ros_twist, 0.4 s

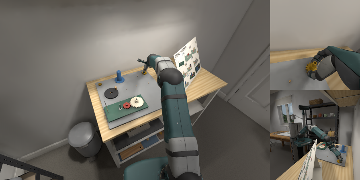R 829 -11 41, 15 30 -94, 89 -45 0, 30, tips 15 24 124, 23 69 125, 6 70 125. Base. Camera 21 164 630, 70 -8 -71, -11 -99 0

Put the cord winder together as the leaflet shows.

twist: {linear: {x: 0.002, y: -0.002, z: 0.002}, angular: {x: 0.00, y: 0.00, z: 0.00}}
gripper: {position: 0.023}
thumb: {thumb_x: 0.000, thumb_y: 0.010, thumb_z: 0.000}
index: {index_x: 0.000, index_y: -0.012, index_z: 0.000}
middle: {middle_x: 0.000, middle_y: -0.009, middle_z: 0.000}
cmd_vel: {linear: {x: 0.000, y: 0.000}, angular: {z: 0.000}}
